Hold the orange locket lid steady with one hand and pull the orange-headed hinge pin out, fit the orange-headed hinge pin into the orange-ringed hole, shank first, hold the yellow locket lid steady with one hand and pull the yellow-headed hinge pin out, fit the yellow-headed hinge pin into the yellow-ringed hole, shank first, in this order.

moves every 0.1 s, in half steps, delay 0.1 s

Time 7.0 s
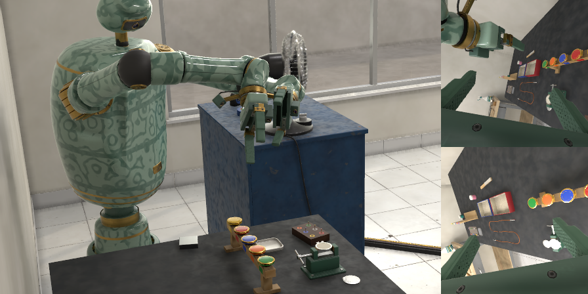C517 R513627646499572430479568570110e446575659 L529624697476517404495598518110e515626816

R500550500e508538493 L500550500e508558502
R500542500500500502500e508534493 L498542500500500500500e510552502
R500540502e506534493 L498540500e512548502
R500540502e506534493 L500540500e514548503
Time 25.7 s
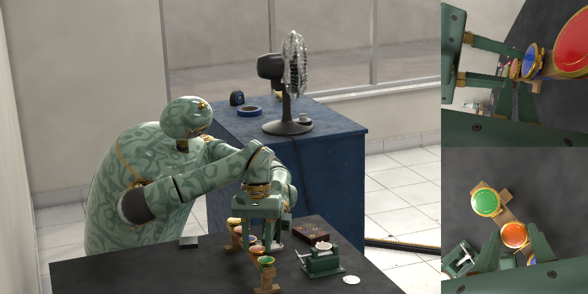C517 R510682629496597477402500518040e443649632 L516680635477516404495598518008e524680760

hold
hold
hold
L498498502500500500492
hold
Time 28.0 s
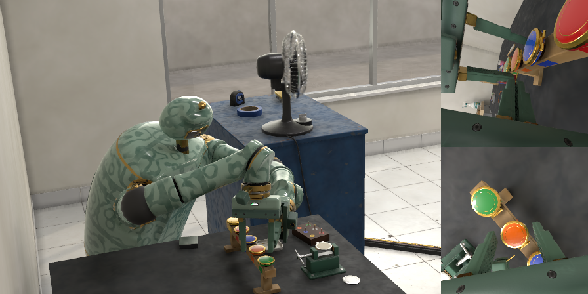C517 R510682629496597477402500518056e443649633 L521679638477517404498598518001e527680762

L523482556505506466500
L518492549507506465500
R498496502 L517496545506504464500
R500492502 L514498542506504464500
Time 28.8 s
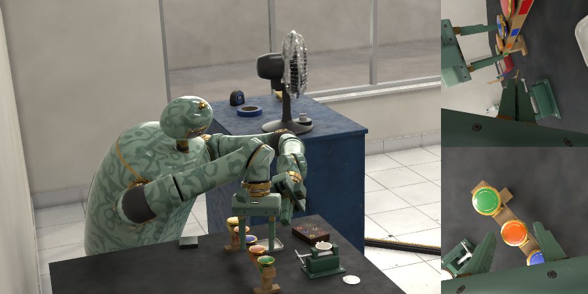C517 R511681630496597477402500518056e444648633 L531676659485535407550583523001e539662783

R497492503 L511502537506504464500e502456531
R499490504 L513502537507504465500
R499490504498500500500 L513502537507504465500
R500492502496500499500 L512504539506504464500
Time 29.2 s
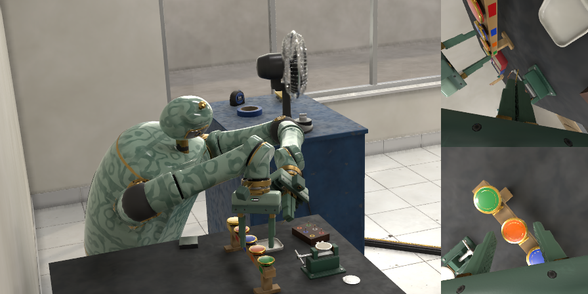C517 R510679630496597477402500518056e444647633 L533676666492541409569568524001e540655788

R500492502496500501500 L513502537506506464500
R499490504494500501500 L513502537506506464500
R499490504494500501500 L513504537506504464500
R499492504494500501500 L512504539506504464500
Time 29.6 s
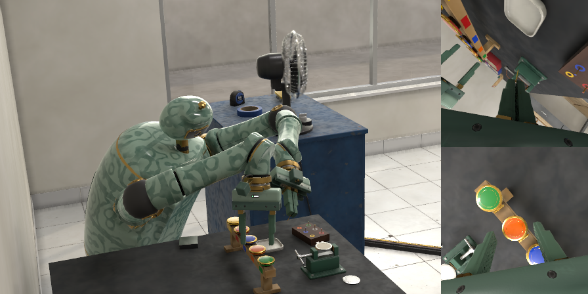C517 R511678631495596474402500518056e444646634 L536677674500545411586546524001e539648795

R499492504494500501500 L513506537506504464500
R499492504491500502500 L513512537506504464500
R499492504491500502500 L513518537505504466500
R499492506494500501500 L513528537505504468500
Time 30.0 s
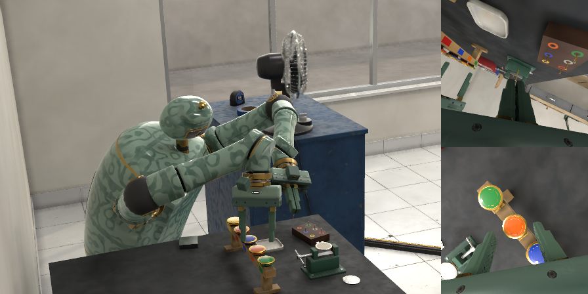C517 R511676631494595469402500518056e445644635 L539679682511547412595520522001e537641801

R499494504494500501500 L512534531504504472500e506504520
R500496502 L506524518503502484500
hold
L498500502
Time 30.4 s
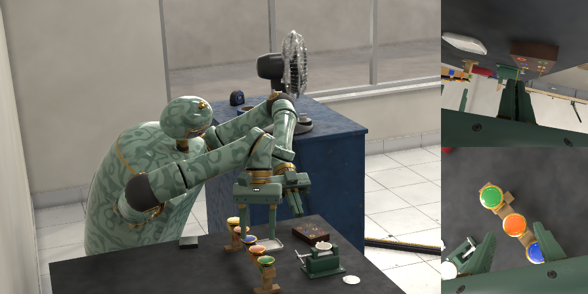C517 R511675632494593465402500518056e446643636 L542685688518547413598501520001e538641805

hold
hold
L498504500
L498510500
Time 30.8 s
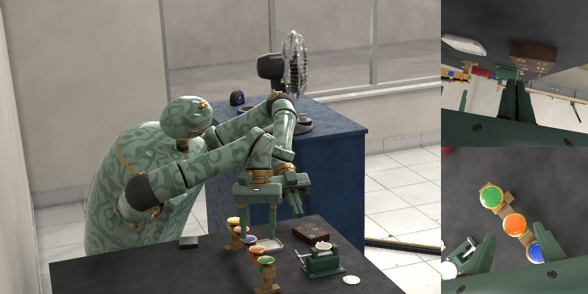C517 R511675632494593465402500518056e446643636 L542686688518547414598501520001e538641805

L498512500
L500510500
hold
hold
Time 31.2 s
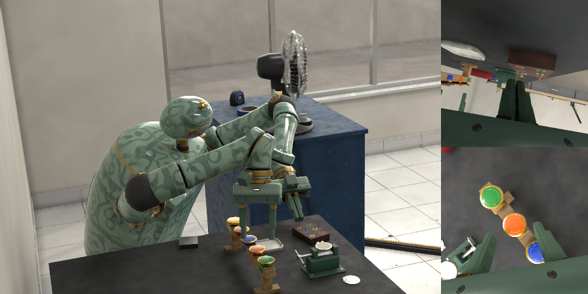C517 R511675632494593465402500518056e446643636 L542688688518547414598501520001e539643805

L498500502
hold
hold
L500500498
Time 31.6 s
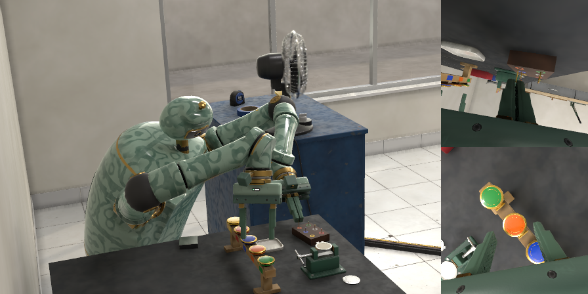C517 R511675632494593465402500518056e446643636 L542688688518547414598501520001e539644805

L502500498
hold
R498498502 L500500500
hold
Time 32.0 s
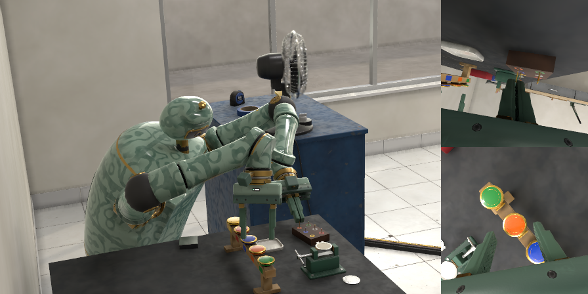C517 R511675632494593465402500518056e445643636 L542689688518547414598501520001e540644805

hold
L498498502
hold
L498500502
L498504500
hold
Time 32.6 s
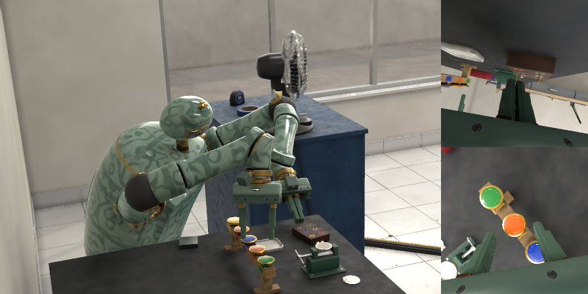C517 R511675632494593465402500518056e445643636 L542689688518547414598501520001e540644805

hold
hold
hold
hold
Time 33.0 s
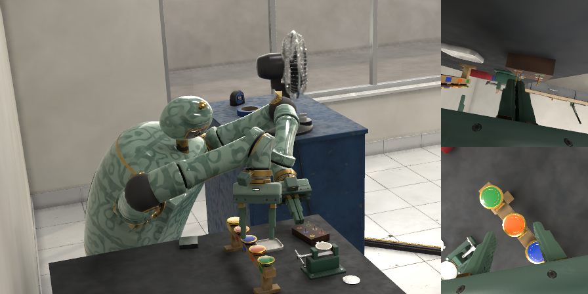C517 R511675632494593465402500518056e445643636 L542690688518547414598501520001e540645805

hold
hold
L500500502
L500502502
L498504502
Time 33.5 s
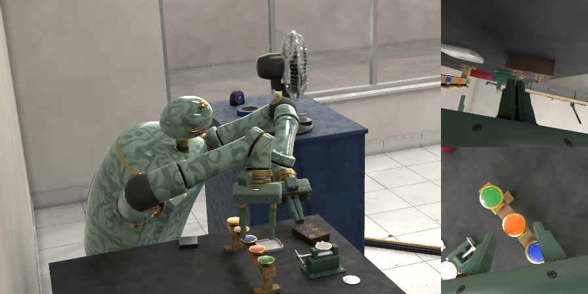C517 R511675632494593465402500518056e445643636 L542690688518547414598501520001e540645805

L498506502
hold
hold
hold
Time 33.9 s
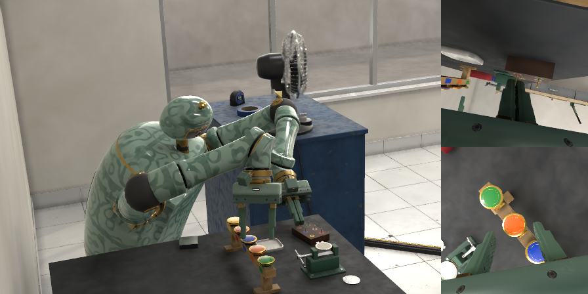C517 R511675632494593465402500518056e445643636 L542691688518547413598501520001e541646805

hold
L498500500500500500510
hold
hold
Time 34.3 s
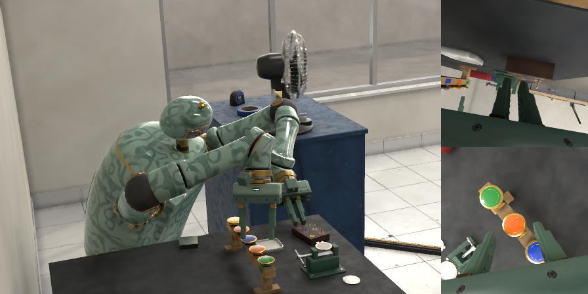C517 R511675632494593465402500518056e445643636 L542691688518547413598501521011e541646805

hold
hold
hold
L498482508
L498466512
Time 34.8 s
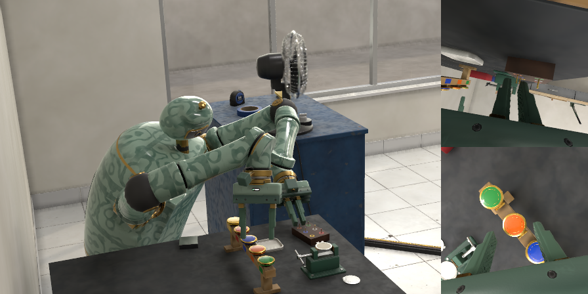C517 R511675632494593465402500518056e445643636 L542691688518547414598501520011e541646805

L497460514
L498468512
L498480508
hold
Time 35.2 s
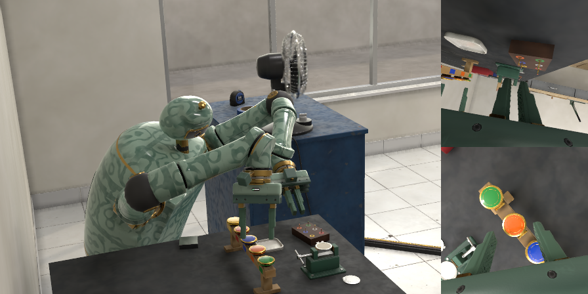C517 R511675632494593465402500518056e445643636 L542683691518547413598501520011e538639808

L498498500500500498500
hold
hold
L500500502
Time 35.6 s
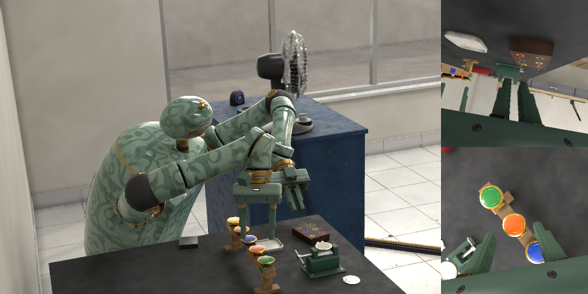C517 R511675632494593465402500518056e445643636 L542683691518547414598500520011e537639808

R500500500
hold
Re500498498 L498500500e498496498
Re498492498 Le498494498
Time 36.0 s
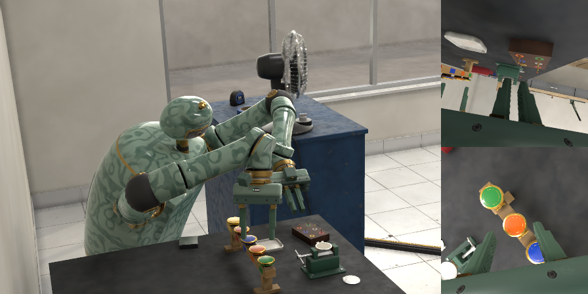C517 R511676632494593465402500518056e446643636 L542683691518547414598500520011e537639808

R498500502e498490498 L498500502e500496498
Re498490498 Le500498498
Re498488500 Le498496498
R498500500e496486499 Le498494498
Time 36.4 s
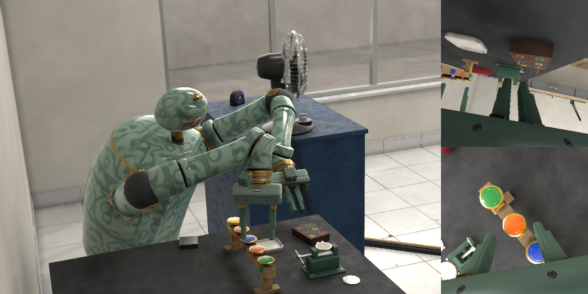C517 R511676632494593465402500518056e445640636 L542683691518547414598500520011e537638807

Re496484499 Le497496497
Re496482501 L496498501e496494499
Re498484502 Le496496499
Re498484502 L498502500500500502500e494496499
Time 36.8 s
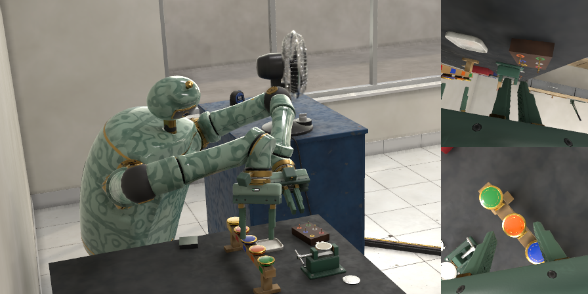C517 R511676632494593465402500518056e444637636 L542684691518547414598500521011e536637807

R500498500498500500500e497480503 Le492492498
Re497482503 Le492494498
R498500500e497482503 L500500502e492496500
R498498500500500500500e495478505 Le490494500
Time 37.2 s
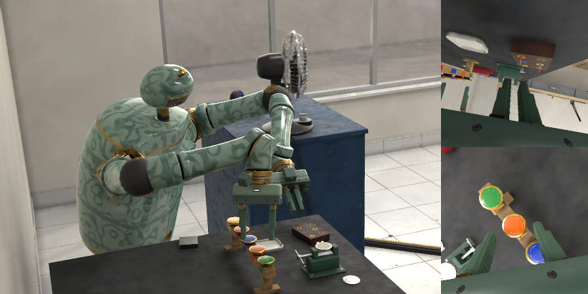C517 R511676632494593464402500518056e443632637 L542684691518547414598501521011e534635807

Re497478505 L498496502e488494498
R500498500e497478505 Le488494498
R500498500e497480505 Le488494498
Re497480505 L498498502e488494498
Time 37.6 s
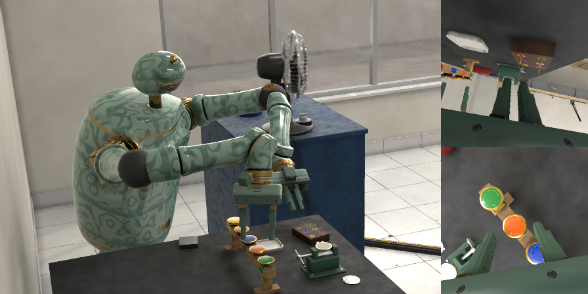C517 R511676632493593465402500518056e443628638 L542683691518547414598501521011e532634806

Re497482505 Le488494498
R498496500e497486503 Le490494498
Re497488503
L500498500
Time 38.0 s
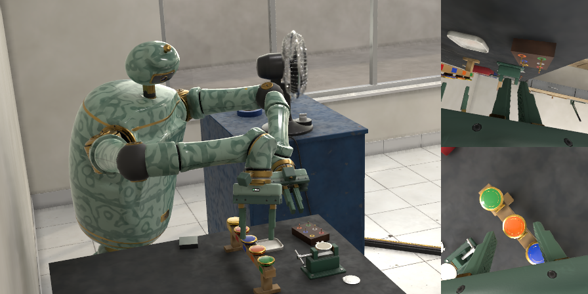C517 R511675632494593465402500518056e442624639 L542683691518547414598501521011e530632806

hold
hold
hold
hold
hold
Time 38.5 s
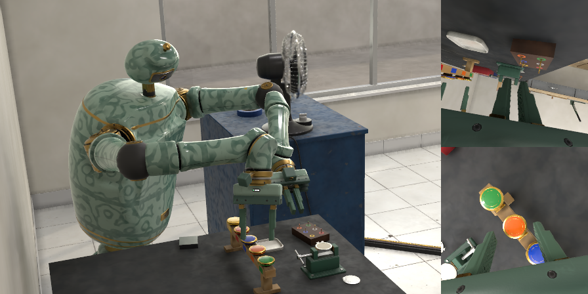C517 R511675632494593465402500517056e442624639 L542683691518547414598501521011e530632806

hold
R493494513509502498500 L485492501501492513500
R486490526517504495500 L473486500503484525500
R484488529520504494500 L465484499502480531500
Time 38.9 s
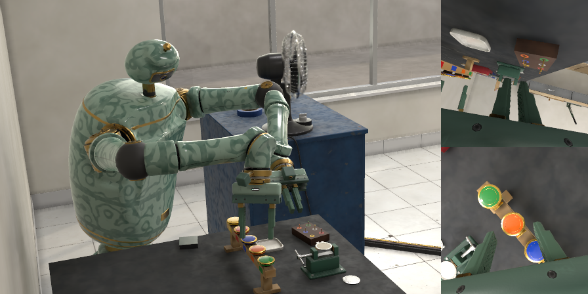C517 R510675635495595470402500519056e440624639 L539682691518549415596510526011e529630805

R486490530522502494500 L467484499502478531500
R488490530522502494500 L469484500502480531500
R486488528522504494500 L467484499502480531500
R486488530522504494500 L467484499504480531500
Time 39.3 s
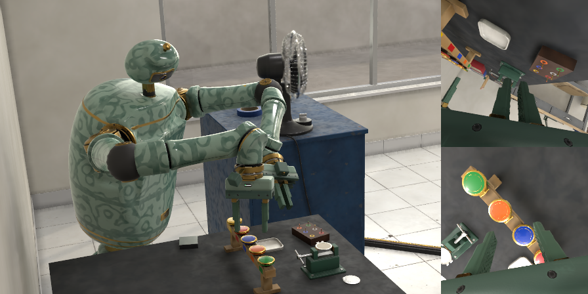C517 R507673641498599486402501521056e436624637 L532679690519555418586531541011e529629804

R486488530522504494500 L467486499504480531495
R486488528522504494500 L467486499502480531500
R486488528522502494500 L465484499502480531500
R486490530520502494500 L467486501502480531500
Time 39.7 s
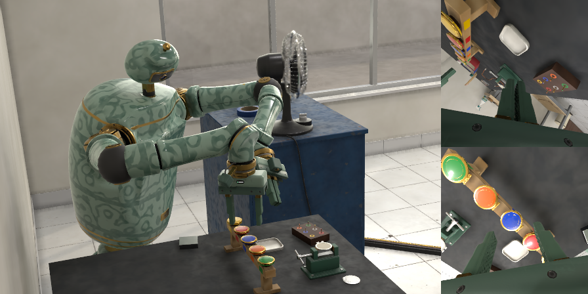C517 R504671647502600502403502524056e431624635 L525676690517560422569549553003e528627802

R486488530520504494500 L467486499502480531500
R486488528522504494500 L467484499502482531500
R486488528522502494500 L465484499504482531500
R486488528521502496500 L465486499504480531500
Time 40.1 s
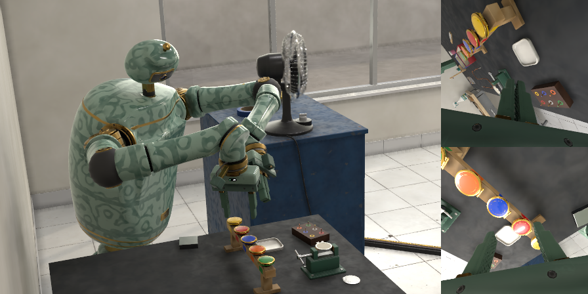C517 R501669652507599515404502527056e427626634 L519673690514565425549561562003e528627801

R486488528521502496500 L467484499502480531500
R486488528522504494500 L467484499502480531500
R488490530522504494500 L465486499502480531500
R488492530522504494500 L465486499502480531500
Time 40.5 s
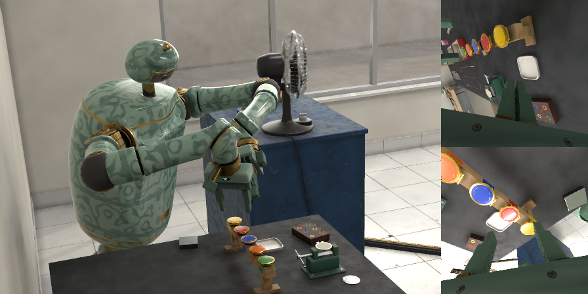C517 R498667658510595530404501529056e422627633 L512670690509569428523569568003e527627799

R488496530520502494500 L468486497502480531500
R487502532520502494500 L466490495502480531500
R489510532519504496500 L465494493502480531500
R497520526511502496500 L468508485502482527500
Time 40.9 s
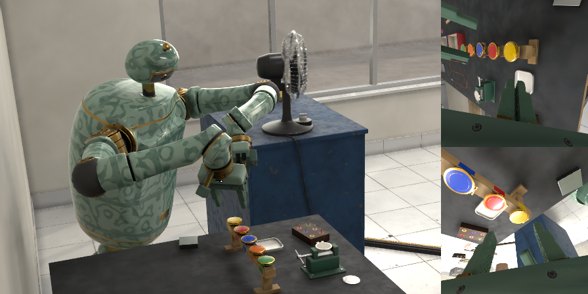C517 R495667666515588545405500532056e416631632 L504668688503571430492570571003e526629795

R501528516504500499500 L474522478501486525500
R503530513 L483536474501492515500
R504526511 L495540474
R501516506 L497526485
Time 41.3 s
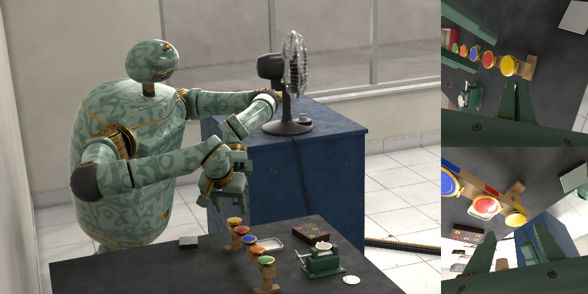C517 R496673669516587547405500532056e416633632 L500675683499572431479568571003e524635789

hold
hold
hold
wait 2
R498510508 L501504496
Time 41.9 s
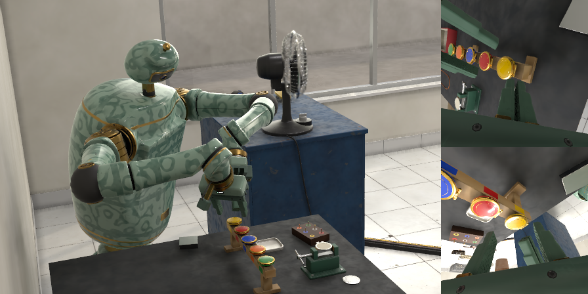C517 R496674669516587547405500532056e416634632 L500676682499572431480568570003e524636789

R501522515 L504508491
R503528517 L504510489500498500500
R503526515500498500500 L504508491
R501522513e502498500 L502508490498498502500
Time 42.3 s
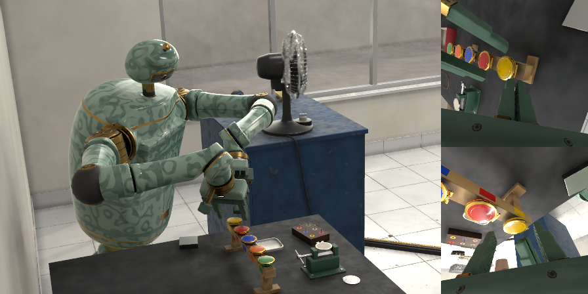C517 R496678672516587547405500532056e416635632 L501678681500572431479568570003e523637788

R501518513 L502508490
R500510508
hold
L500498500
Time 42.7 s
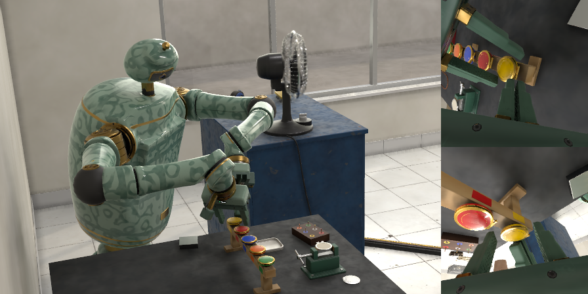C517 R497682674515587547405500531056e417635632 L502680679500571430478568570003e523638787

R498498500500500498497
hold
R500498502500500500497
R500498502
